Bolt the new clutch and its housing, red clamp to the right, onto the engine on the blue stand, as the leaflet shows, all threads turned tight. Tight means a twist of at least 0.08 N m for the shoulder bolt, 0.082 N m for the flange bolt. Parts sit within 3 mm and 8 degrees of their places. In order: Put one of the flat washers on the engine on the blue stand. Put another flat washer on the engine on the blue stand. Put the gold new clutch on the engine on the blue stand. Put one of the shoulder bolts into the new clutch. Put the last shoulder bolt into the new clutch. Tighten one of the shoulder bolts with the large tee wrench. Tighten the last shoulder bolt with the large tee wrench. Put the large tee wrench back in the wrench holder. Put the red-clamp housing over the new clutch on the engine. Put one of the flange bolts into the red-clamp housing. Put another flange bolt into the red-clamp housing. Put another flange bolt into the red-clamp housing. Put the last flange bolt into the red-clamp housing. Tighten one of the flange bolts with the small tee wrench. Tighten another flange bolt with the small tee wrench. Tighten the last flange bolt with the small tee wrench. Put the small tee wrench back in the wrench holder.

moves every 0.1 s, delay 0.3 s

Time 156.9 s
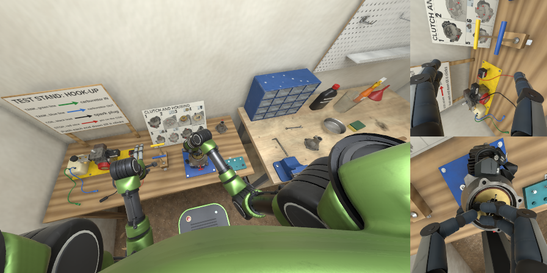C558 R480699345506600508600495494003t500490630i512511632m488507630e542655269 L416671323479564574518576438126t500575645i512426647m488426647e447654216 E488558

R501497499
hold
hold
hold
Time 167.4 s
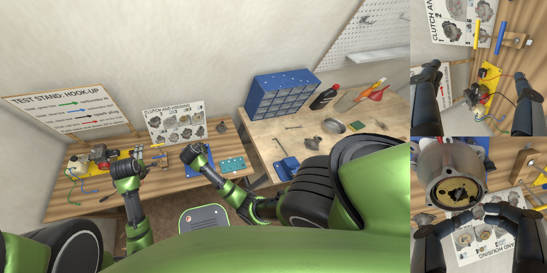C558 R479692346469585543409486461016t500483629i512516631m488515630e546656261 L416671323479564573518576438126t500575645i512426647m488426647e447654216 E488558

R500498501499448473500
R500499501494447473500
R499499502490447474500
R499504503486454477500
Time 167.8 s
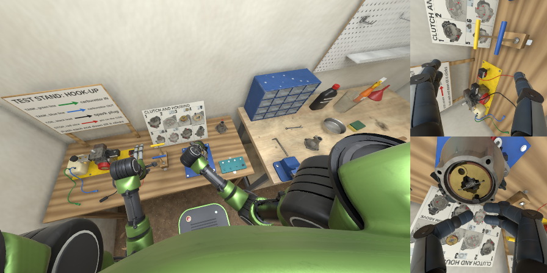C558 R479692346476592531440511421016t500483629i512516631m488515630e547656260 L416671323479564573518576438126t500575645i512426647m488426647e447654216 E488558

R499508503484464482500
R500512502488478488500
R501514500
R501512498
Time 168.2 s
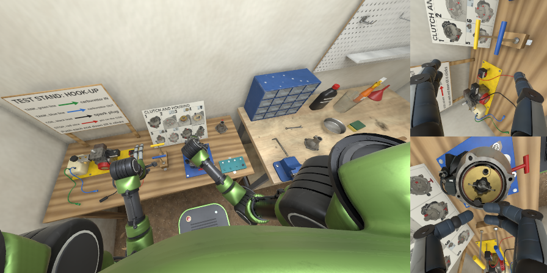C558 R479693347492599509497509400016t500483629i512516631m488515630e544656263 L416671323479564574518576438126t500575645i512426647m488426647e447654216 E488558

R501508498
R501504498
hold
hold
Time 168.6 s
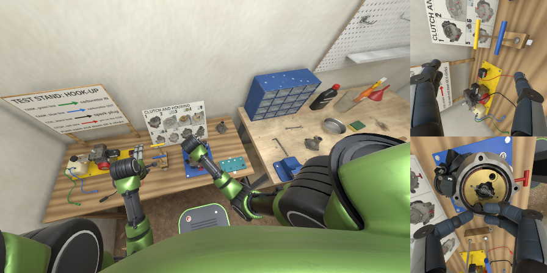C558 R479698346499600500512500401016t500483629i512516631m488515630e540655267 L416671323479564573518576438126t500575645i512426647m488426647e447654216 E488558

R500500500
hold
hold
Rt500501500i500499500m500499500
